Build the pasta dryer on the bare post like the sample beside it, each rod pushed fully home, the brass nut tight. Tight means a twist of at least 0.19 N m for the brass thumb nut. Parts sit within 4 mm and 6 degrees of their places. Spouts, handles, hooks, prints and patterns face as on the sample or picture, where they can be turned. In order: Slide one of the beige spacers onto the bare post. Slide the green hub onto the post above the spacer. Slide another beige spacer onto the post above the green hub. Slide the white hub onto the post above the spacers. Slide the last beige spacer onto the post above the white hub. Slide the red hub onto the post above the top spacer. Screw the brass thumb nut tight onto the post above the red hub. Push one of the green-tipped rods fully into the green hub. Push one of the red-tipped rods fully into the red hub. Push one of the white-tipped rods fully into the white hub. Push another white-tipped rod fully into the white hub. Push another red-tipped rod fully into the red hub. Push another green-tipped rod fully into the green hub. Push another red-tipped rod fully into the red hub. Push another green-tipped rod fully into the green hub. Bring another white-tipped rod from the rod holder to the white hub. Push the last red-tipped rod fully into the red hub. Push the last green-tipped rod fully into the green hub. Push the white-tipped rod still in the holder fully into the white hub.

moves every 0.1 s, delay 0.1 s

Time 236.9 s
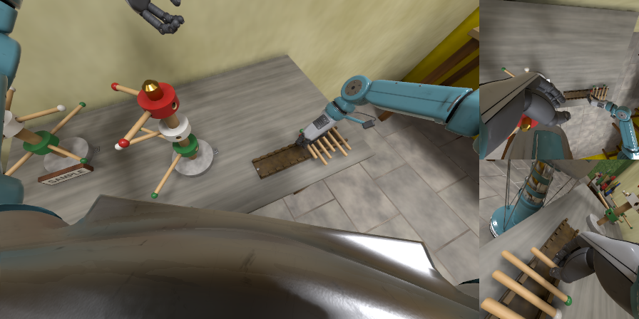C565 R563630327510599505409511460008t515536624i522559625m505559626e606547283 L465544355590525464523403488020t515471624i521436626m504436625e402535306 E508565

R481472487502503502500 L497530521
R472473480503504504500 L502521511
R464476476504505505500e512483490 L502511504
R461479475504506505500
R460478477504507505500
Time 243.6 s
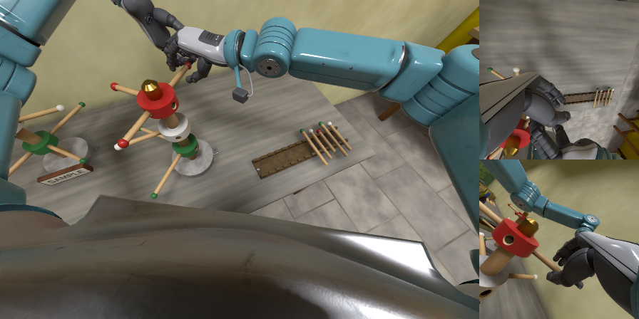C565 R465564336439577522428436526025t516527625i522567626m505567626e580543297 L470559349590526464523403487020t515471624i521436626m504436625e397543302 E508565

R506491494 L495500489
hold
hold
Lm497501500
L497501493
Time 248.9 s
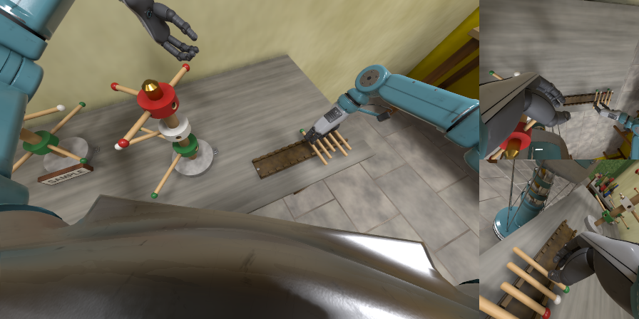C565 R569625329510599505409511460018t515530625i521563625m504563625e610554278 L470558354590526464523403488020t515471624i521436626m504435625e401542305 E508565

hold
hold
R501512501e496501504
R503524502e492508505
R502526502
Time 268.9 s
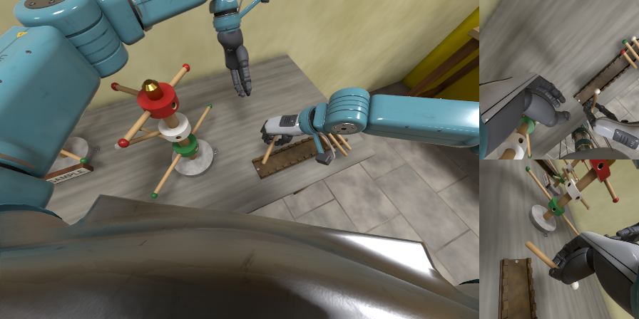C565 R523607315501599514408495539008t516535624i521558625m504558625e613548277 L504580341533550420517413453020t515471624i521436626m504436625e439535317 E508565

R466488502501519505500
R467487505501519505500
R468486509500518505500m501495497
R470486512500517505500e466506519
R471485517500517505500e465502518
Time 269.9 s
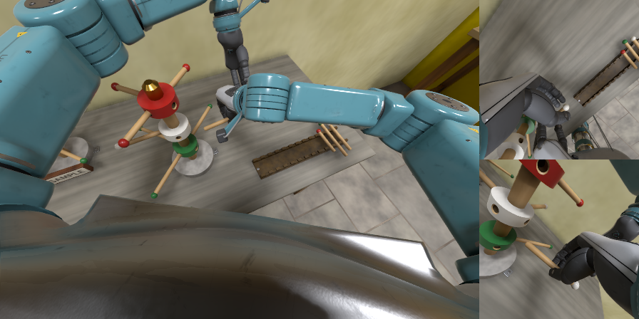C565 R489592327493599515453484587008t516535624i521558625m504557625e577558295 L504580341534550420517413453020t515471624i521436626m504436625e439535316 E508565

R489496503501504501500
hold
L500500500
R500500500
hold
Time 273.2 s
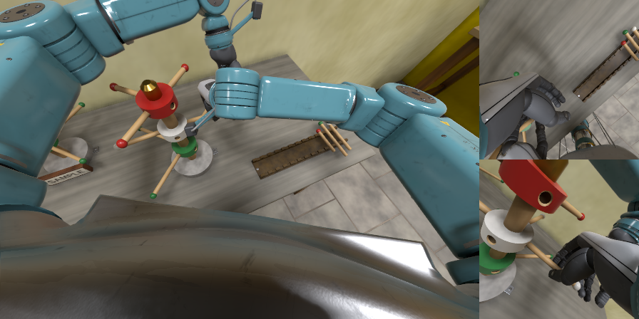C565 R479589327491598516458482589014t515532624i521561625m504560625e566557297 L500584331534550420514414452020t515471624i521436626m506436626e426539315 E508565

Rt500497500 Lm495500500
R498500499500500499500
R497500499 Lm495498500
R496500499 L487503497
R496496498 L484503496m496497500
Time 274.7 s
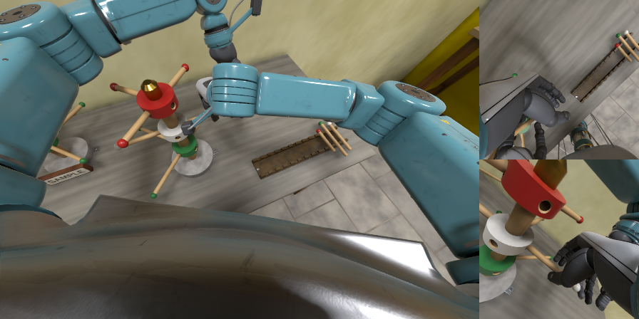C565 R479587326492598516458482589024t515528624i521566625m504566625e565556297 L501582331536550421510414450020t515471624i521436626m502435625e425539315 E508565

Lm498498501
hold
Lm498499500
Lm498499500
Lm499499500
Rt501501500i501500500
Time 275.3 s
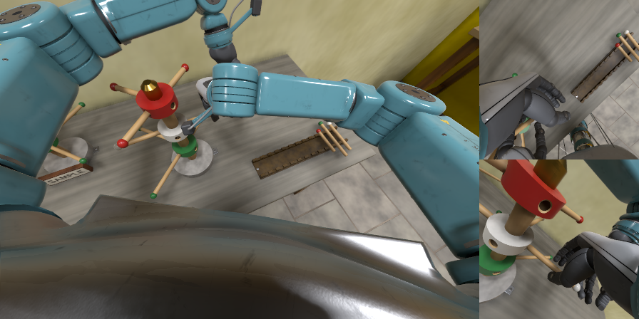C565 R479587326492598516458482589024t515528624i521566625m504566625e565556297 L501582331536550421511414450020t515471624i521436626m503435625e425539315 E508565

Rt501502500 L489504498498498505500
Rt501513497i500493498m500497499 L484507498496497509500m499499500
Rt500502500i500497500m500498500 L486504503496498509500
Rt501509498i500494499m500497500 L492497510498500506500
R497500499t500495501i500503501m500501501 L495485513503503503500
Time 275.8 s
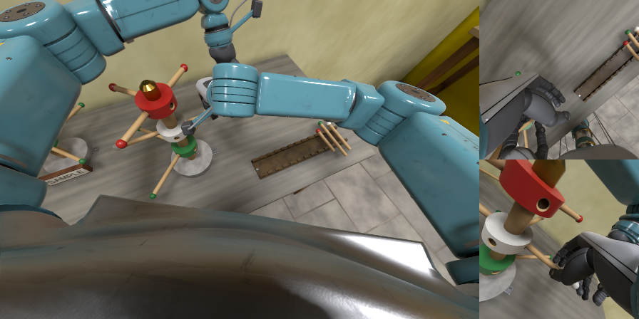C565 R479587326492598516458482589014t515534623i521562625m504564625e565556297 L499583332534550420517414453020t515471624i521436626m506435625e426538315 E508565

Rt500502500i500498500m500499500 L496474512507507501500
Rt500501500 L496466510511510500500m497500500
Rt500504499i500496499m500497499 L496462507513512499500m499501500e499473499
Rt500495501i500502500m500499500 L495461504513513497500m501501500e494474498
L493463501513513496500m502501500e488479496
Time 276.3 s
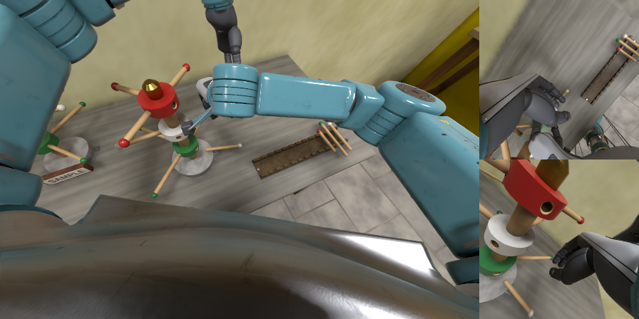C565 R479587326492598516458482589010t516537623i521560624m504563625e566556297 L498568338521563426507423436020t515471624i521436626m502435625e430529316 E508565

L491464500514512496500e485481495
Ri500501501 L490465498514511495500e482483494
R508497503499497499500 L490466496514510494500e480484493
R519492508498493498500 L488467495514510494500
R530488512497490497500 L488467494514510493500
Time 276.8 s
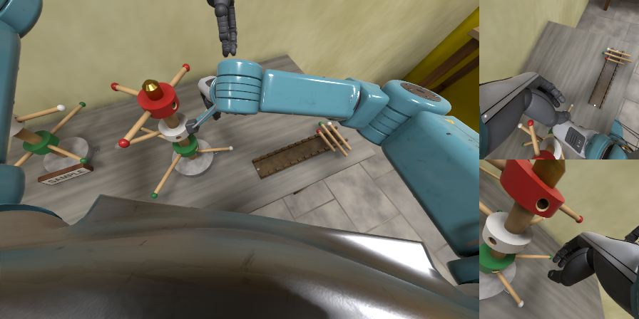C565 R482587327493599515455484588018t515530624i521564626m504563625e568556297 L492549338513580441486443419020t515471624i521436626m504435625e422519313 E508565

R538487513496487496500 L487468494514510493500
R544491510496486496500 L485468493514510493500
R549497506496485496500 L484467491514509493500
R551506499497485496500 L483466489514509494500
R551512494498485497500 L481464489514510494500
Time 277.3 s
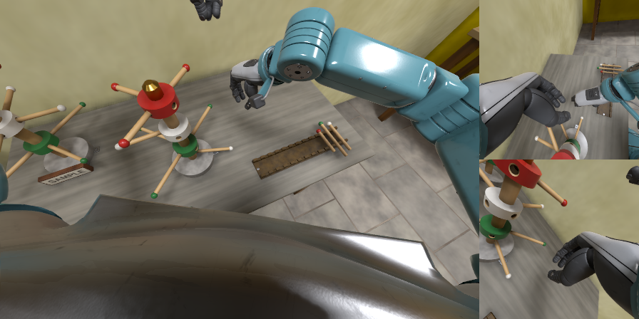C565 R504583332497600507434493575018t515530624i521564626m504563625e589550293 L484532334516591463465470411020t515471624i521436626m504435625e409514307 E508565

R550518491498486497500e543499472 L480464488514510495500e477491484
R549519489498487496500 L479464487514509495500
R549520488498487496500 L482470489511508496500
R549521487498487497500 L487478492508506497500
R549521487498487497500 L493488495504503498500
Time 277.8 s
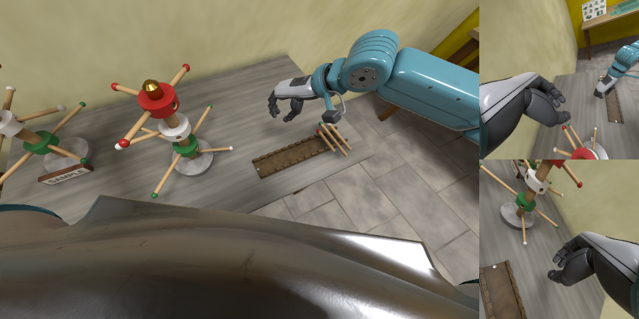C565 R534594326502600504416500554018t515530624i521564626m504563625e615551274 L474514329520597484448497415020t515471624i521436626m504435625e396511298 E508565

R548521487497487497500
R548521487497487497500 L500499500500500500500
R548521486497487497500 L500500501
R547520486497487496500
R545519486497487496500
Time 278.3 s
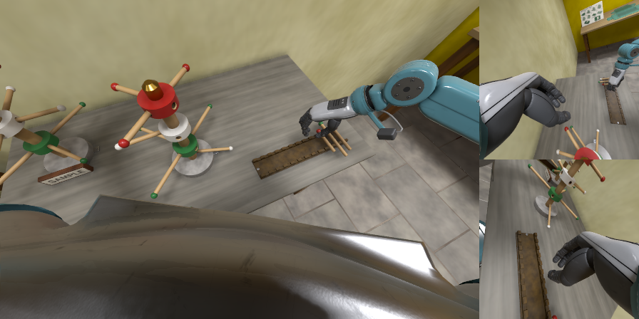C565 R558604319506600500406506535018t515530624i521564626m504563625e624551261 L473512328520597485447498415020t515471624i521436626m504435625e395510298 E508565

R537516488497489497500
R528511492498492498500
R516506496
R506503498
hold
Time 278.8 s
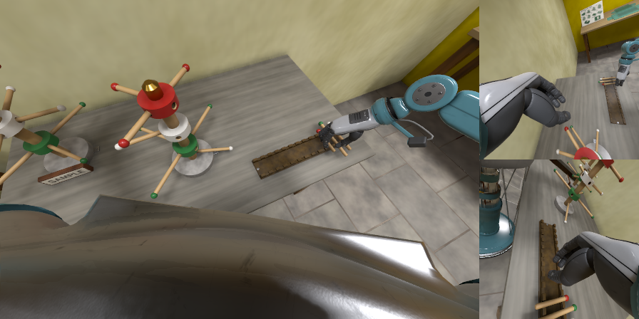C565 R573610314510600498403510521018t515530624i521564626m504563625e628550253 L473512328520597485447498415020t515471624i521436626m504435625e395510298 E508565

hold
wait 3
L501500500
R501500500
hold
hold
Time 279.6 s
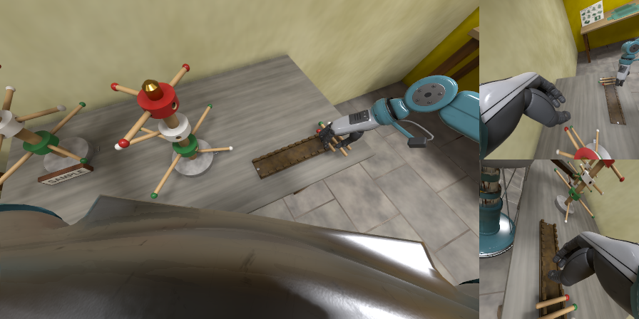C565 R573610314510599498403510521018t515530624i521564626m504563625e628550253 L474512328520597485447498415020t515471624i521436626m504435625e396510298 E508565

hold
B499498504
B497495514
B494492527
B491488539
B489484550
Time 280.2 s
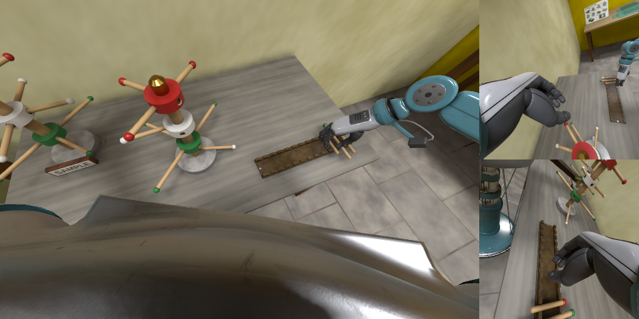C565 R573610314510599498403510521018t515530624i521564626m504563625e628550251 L474513328520597485447498415020t515471624i521436626m504435625e396510300 E508565

B487481559
B486479566
B485477571
B484477573
R500500500 B484477573
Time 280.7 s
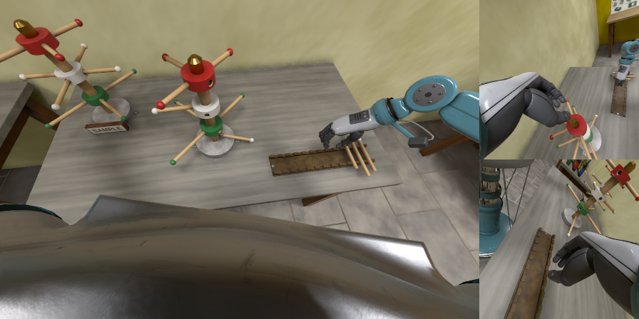C565 R573610314510599498403510521018t515530624i521564626m504563625e628550250 L474513328520597485447498415020t515471624i521436626m504435625e397510302 E508565

B485477571
B486479566
B488481559
B489484550
L500500501 B491488540
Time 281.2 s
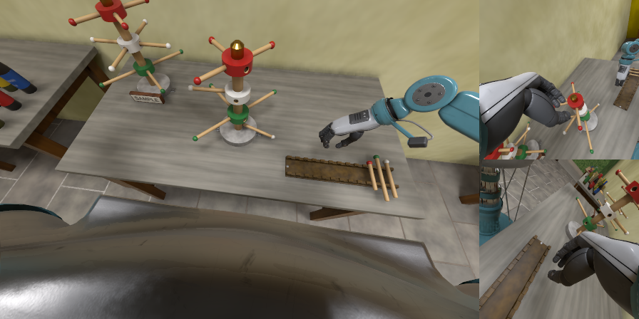C565 R573610314510599498403510521018t515530624i521564626m504563625e628550251 L474512328520597485447498415020t515471624i521436626m504435625e396510301 E508565

B494492528
B497495515
hold
hold
hold
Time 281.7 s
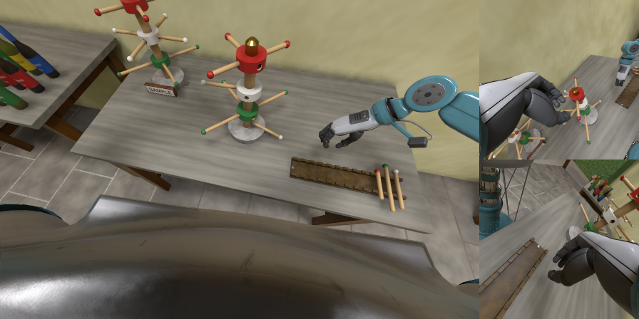C565 R573610314510599498403510521018t515530624i521564626m504563625e628550253 L474512328520597485447498415020t515471624i521436626m504435625e396510298 E508565

hold
hold
hold
E493498
E471491
E440482
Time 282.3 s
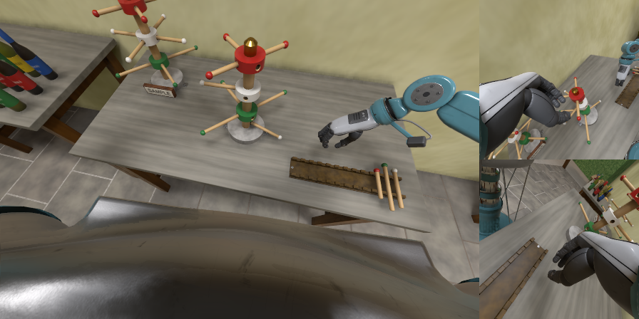C565 R572610316510599498402510519018t515530624i521564626m504563625e627551255 L472512328521597486449498414020t515471624i521436626m504435625e395510296 E507565

E409473
E389467
E387466
E403471
E435480
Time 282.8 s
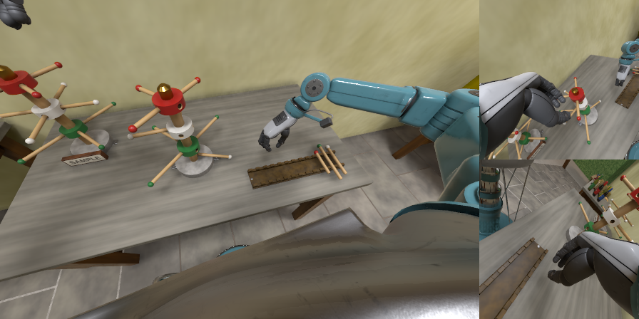C556 R522613338510599504406510469018t515530624i521564626m504563625e601553312 L430515300525597497497498400020t515471624i521436626m504435625e378513234 E478556

hold
hold
hold
hold
hold
hold
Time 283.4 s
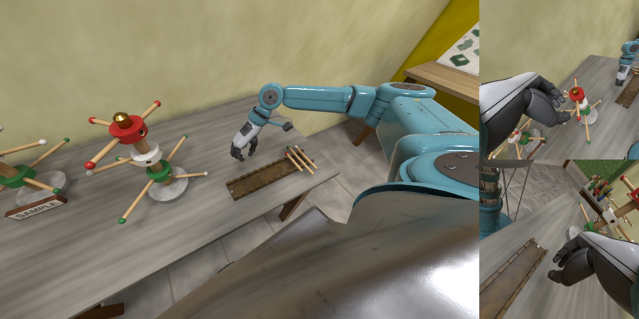C553 R504614340509599505412510453018t515530624i521564626m504563625e586554327 L419516286525597502514498401020t515471624i521436626m504435625e379514213 E468553

R510502503
R522504506
R534505509
R541507511
R545508513
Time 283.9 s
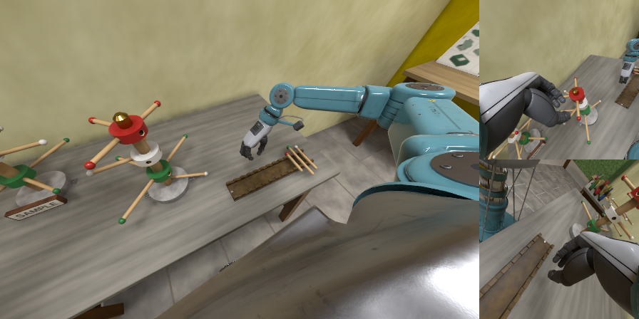C553 R515616343509599505412510453018t515530624i521564626m504563625e591553324 L419516286525597502514498401020t515471624i521436626m504435625e379514213 E468553

R546508514
R546508513
R546508513
R546508513
R544508512
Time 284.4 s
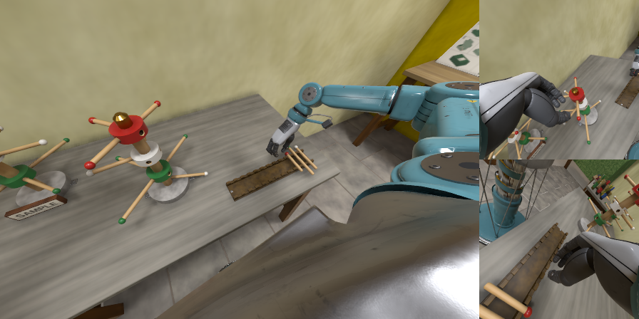C553 R540620350509600505412510453018t515530624i521564626m504563625e603548316 L419516286525597502514498401020t515471624i521436626m504435625e379514213 E468553

R539511511
R532515509
R520518506
R510517503
R503511501
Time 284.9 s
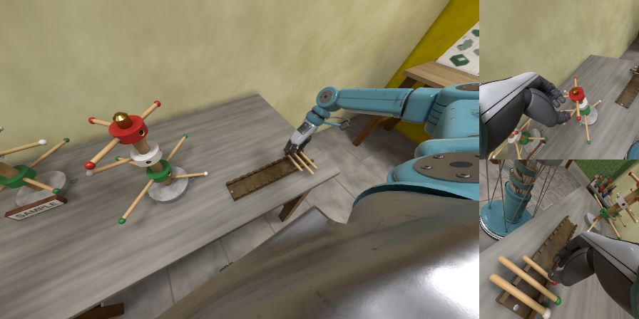C553 R556627355509600505412510453018t515530624i521564626m504563625e606547313 L419516286525597502514498401020t515471624i521436626m504435625e379514213 E468553

hold
hold
hold
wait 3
R500512499
R500524499
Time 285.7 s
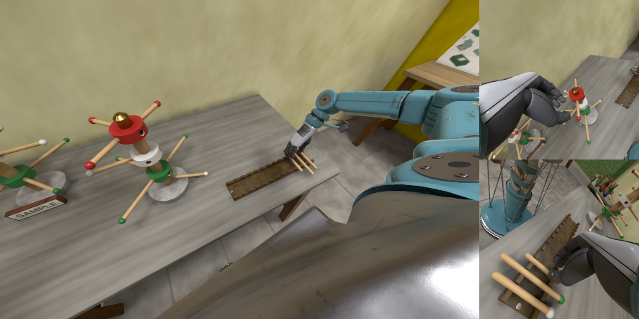C553 R557629355509599505412510453018t515530624i521564626m504563625e606548313 L419516286525597502514498401020t515471624i521436626m504435625e379514213 E468553

R500526499
R500520500
R500512500
hold
hold
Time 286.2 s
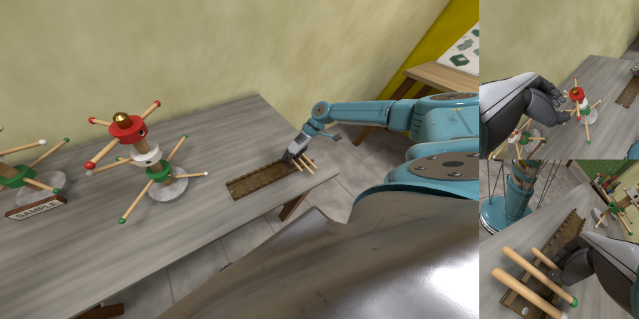C553 R557640355509599505412510454018t515530624i521564626m504563625e603553315 L419516286525597502514498401020t515471624i521436626m504435625e379514213 E468553

hold
Rt500504500i500494499m500496500 L506504507504501500500
L513508515509501500500
Rt500504500i500494500m500496500 L519513523513501500500
Rt500504500i500501500m500496500 L523516528516502499500
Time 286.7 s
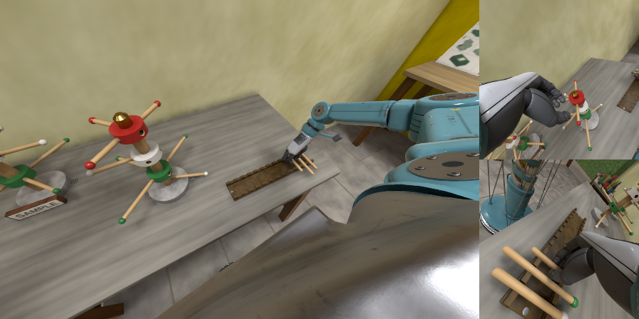C553 R557640355509599505412510453011t516533624i521559625m504560625e603553315 L423518291525596510513507401020t515471624i521436626m504435625e378517214 E468553

Rt500499500m500498500 L525517531518502499500
R500498500t500503499i500497499m500500499 L525518531518502500500
R500488500t500507498i500494499m500498499 L525519529518502500500
R499477500499501500500t501510497i499492498 L524521528518502500500
R493473500498504499500i499494498m500497499 L524523526518502500500
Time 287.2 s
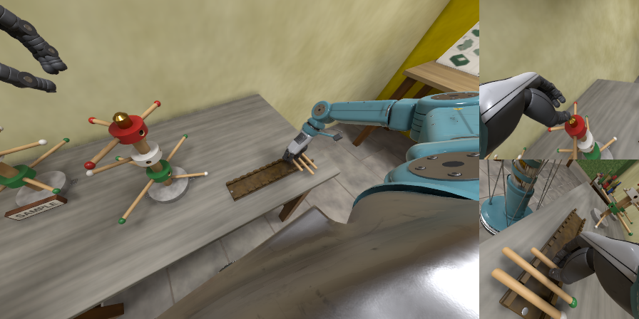C553 R557638354509599505412510453009t515534624i521558625m504559625e603552315 L435527307526590536510535407020t515471624i521436626m504435625e378525219 E468553

R486475500497508498500t501510497i499493498m500496498 L523525524518501500500e503527515
R478477500495512496500 L522528522519501501500
R471478500494516496500 L522530519519501502500
R468480500493517496500m500497499e492499508 L521532516519501502500
R469482500493517496500e490499510 L519533512519501502500
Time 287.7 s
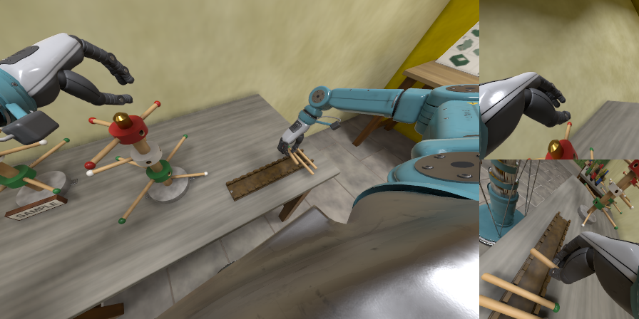C553 R546623354515599495405512472008t515535624i521558625m504558625e603548316 L448542321526571565506566425020t515471624i521436626m504435625e381548229 E468553

R469482499493517496500 L518533506518500502500
R469483497493517496500 L518532500518500502500
R470483497494518496500 L517531493519501502500
R470482496494518495500 L516530487519501502500e523557476
R470482494495518495500 L515528481519501502500e526554469
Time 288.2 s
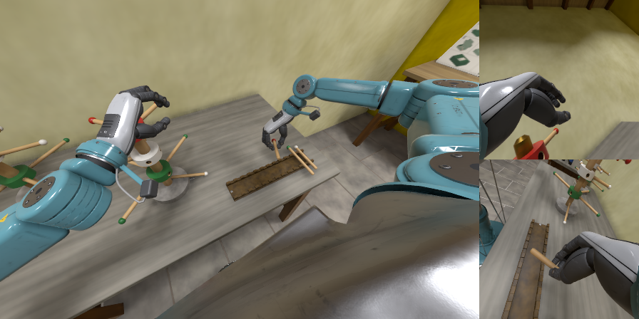C553 R530614352518596477402519501008t515535624i521558625m504558625e597549321 L458559322525546585502587451020t515471624i521436626m504435625e392579224 E468553

R471482493495518495500 L515526477519501502500e530551462
R473483492496516495500 L513524474517501501500e532545458
R474484492497515496500 L512523474516501501500e527532462
R474484492497516496500 L512524474515501502500e516518472
R473482490496517495500 L514523474516501502500e505506483
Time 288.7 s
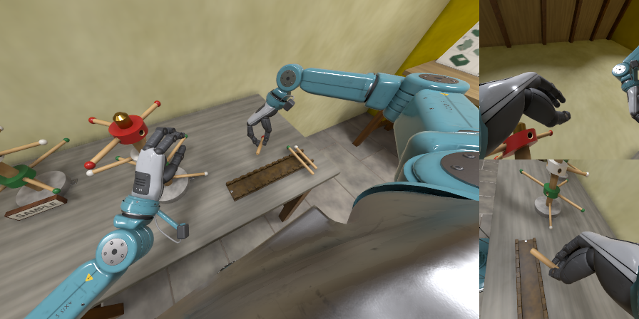C553 R516605348518592466408528526008t515535624i521558625m504558625e592548325 L465570311526521594500598478020t515471624i521436626m504435625e404598208 E468553

R472481489496518494500 L512519477515502501500e500500494
R471481488497518494500 L509513484512502501500
R472482488497518494500 L505508492507501501500
R472482488497518495500
R473482487497518495500
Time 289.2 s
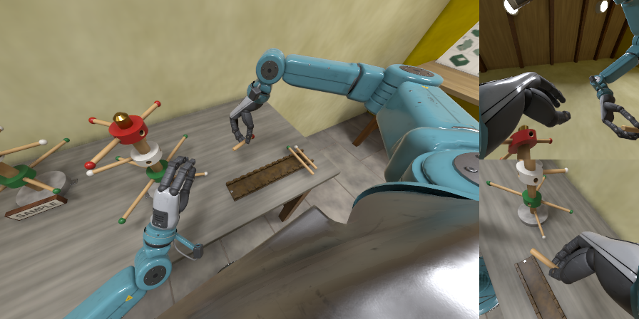C553 R501595342515588455424539552008t515535624i521558625m504558625e582547330 L470578301528500596497600500020t515471624i521436626m504435625e406599204 E468553

R474482486497518494500
R474483487498518494500e473489510
R475484487498518495500 L500500500
R476484487498518495500
R476485487498518494500
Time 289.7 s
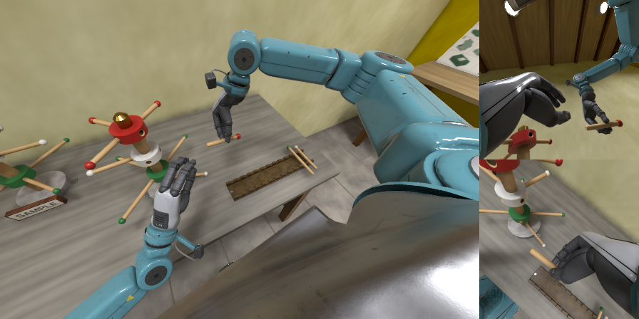C553 R487585334507585447449548571008t515535624i521558625m504558625e569543335 L471578301528500596497600501020t515471624i521436626m504435625e406599204 E468553

R476486487498519494500
R477487487498519495500
R479487487498518495500
R479487487498518495500
R478488486499518495500
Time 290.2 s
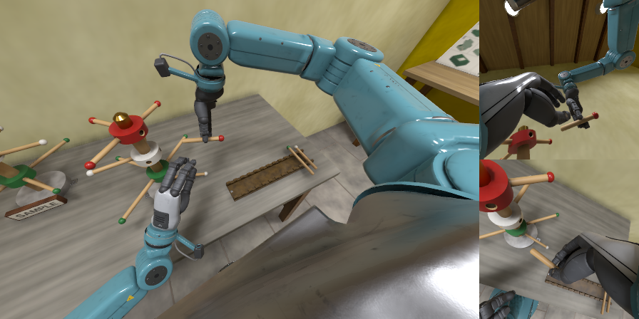C553 R474578327497583444481555581008t515535624i521558625m504558625e552538338 L471578301528500596497600501020t515471624i521436626m504435625e406599204 E468553

R478488486499518495500
R478488487498518495500
R477489488498517495500e469483494
R478491491499514495500e474479493
R480493494500510497500e479482493
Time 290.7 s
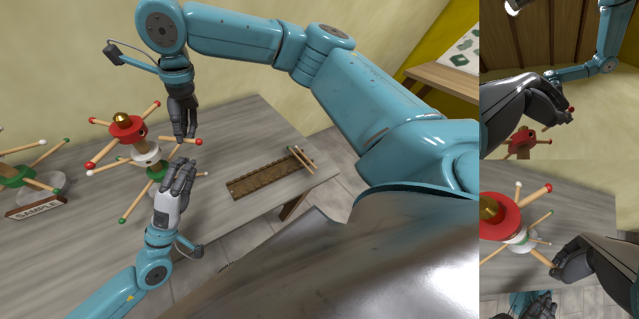C553 R462572320486582444514558580008t515535624i521558625m504558625e536532336 L471578301528500596497600501020t515471624i521436626m504435625e406599204 E468553

R487496497500506499500
R495498499
hold
R500500501500500500500
hold
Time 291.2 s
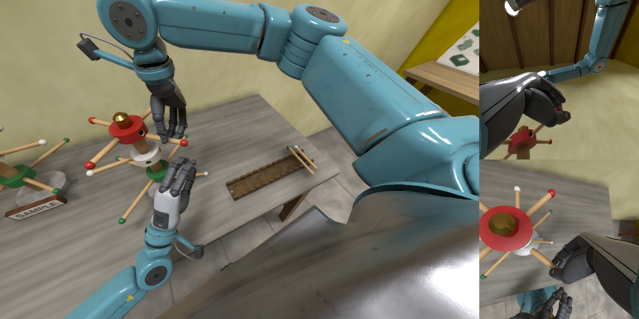C553 R456569318483582445524557578008t515535624i521558625m504558625e529527334 L471578301528500596497600501020t515471624i521436626m504435625e406599204 E468553

R500500500
hold
hold
L499500499
hold
hold
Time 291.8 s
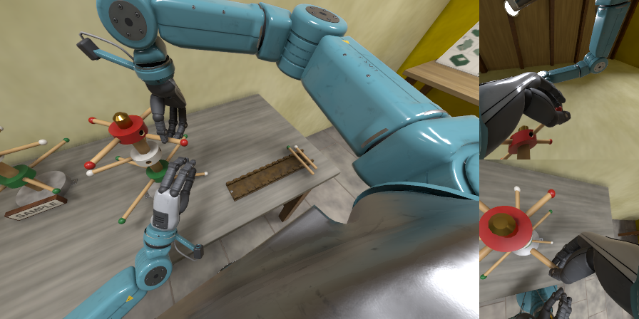C553 R456569318483582445524557578008t515535624i521558625m504558625e529527334 L470578301528500596497600501020t515471624i521436626m504435625e406599204 E468553

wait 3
Rt500509497i500493497m500498499
hold
hold
R497500501500502501500
R494500502500503502500 L500500502
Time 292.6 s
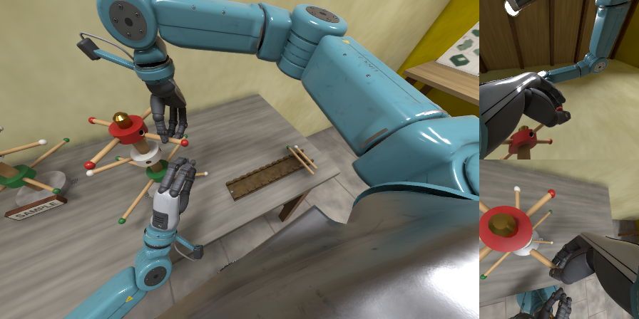C553 R456569318483582445524557578008t515535624i521557625m504559625e529527334 L470578301528500596497600501020t515471624i521436626m504435625e406599204 E468553

R492500502501502502500 L501500512
R491499502501501501500 L502500523
R494500502 L502499527
R498500501 L500500524
L497500516
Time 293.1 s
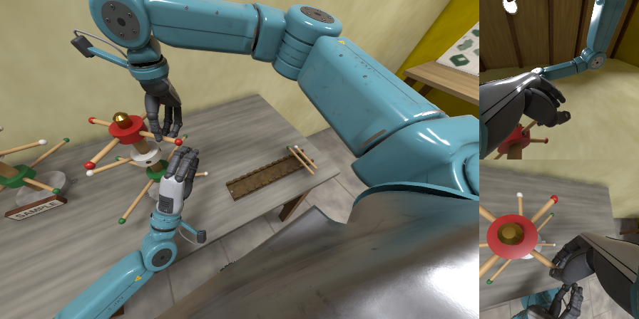C553 R452569319480582447525557578008t515535624i521557625m504559625e527527333 L471578310528500596497600501020t515471624i521436626m504435625e408600210 E468553

L494500507
L493500502
L493501501
L494501502
R500500500 L494500502
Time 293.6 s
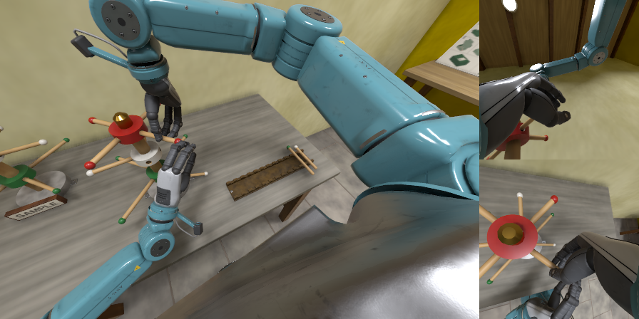C553 R452569319479582447525557578008t515535624i521557625m504559625e527527333 L468578314528500596497600501020t515471624i521436626m504435626e407598213 E468553

R499500500 L492500503
R498500501 L490500504m499501500
L490501503
Lm499502499
hold
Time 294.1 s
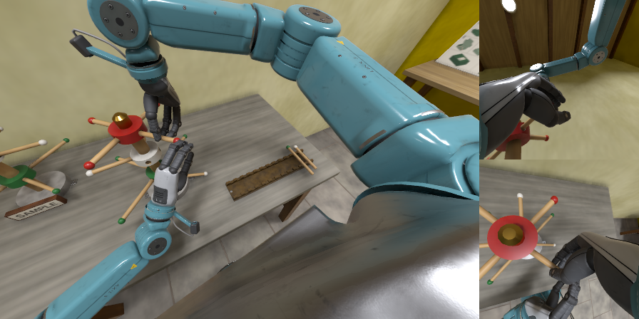C553 R451569319479582447525557578008t515535624i521557625m504559625e526527333 L466578314529500596496600501021t515471624i521436626m506434626e405597214 E468553

L493500503m498502499
Lm497502499
hold
Rt501507498i500495498 Lm497503499
Rt500502500i500498500m500499500
Rt500499500i500501500m500501500
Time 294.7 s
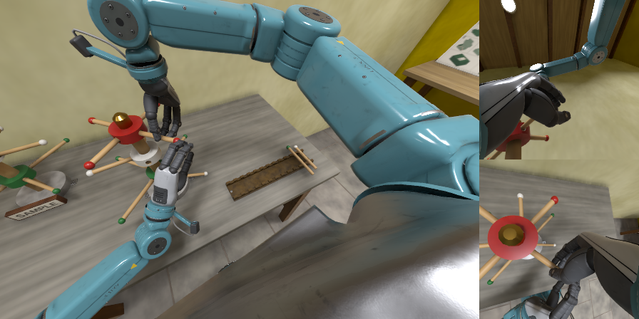C553 R451569319479582447525557578008t515535624i521558625m504559625e526527333 L466578314528500596495600501020t515471624i521436626m505435625e405597214 E468553

Rt500499500i500501500m500501500 Lm497503500
Rt500498500i500502500m500502500 Lm497502500
Rt500498500i500502500m500503500
Rt500494500i500506500m500506500 Lm497501500
Ri500506500
Lm497500500
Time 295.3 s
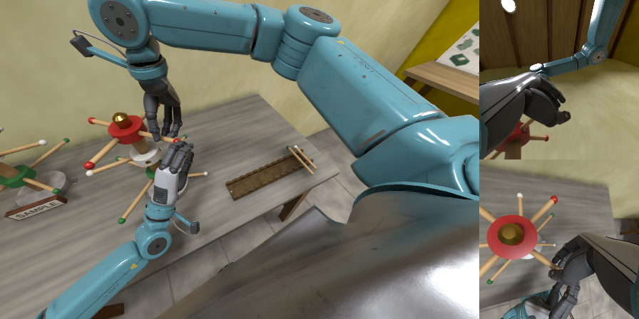C553 R451569319479582447525557578019t515530624i522563625m504565625e526527333 L467578314529500596495600501019t515471624i521436626m504437625e405597214 E468553

Rt500498500 L491500503
hold
R497501501 L490500503m497499500
R497500501 L488500503
R497495505 L486500505
R498489508 L485500505m498499500
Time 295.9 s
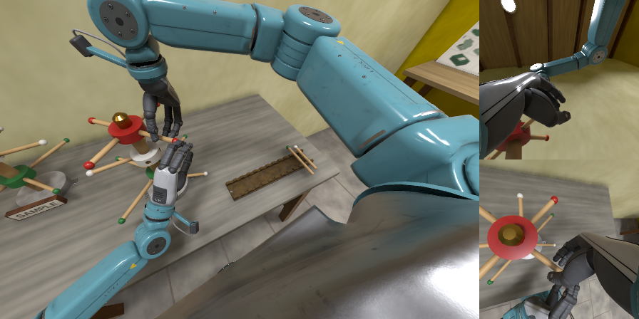C553 R451569320479582447525557578024t515527624i522566625m504567625e526527333 L466578314528500596495600501019t515471624i521436626m503437625e404597214 E468553

R499488510 L484500505
R499489508 L484500505m499498500
R499494505 L484500506
L485500506
L486500505
